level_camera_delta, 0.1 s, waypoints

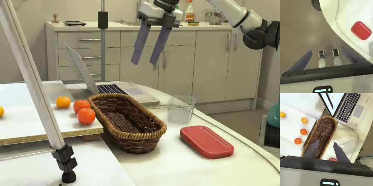R 20 175 999, -29 94 17, 76 11 65, 64. L 503 137 793, 0 100 0, -92 0 39, 128. Camera 1135, 1 27 96, 100 -3 0

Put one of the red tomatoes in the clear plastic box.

R454524477506476505500 L500500500500500500500
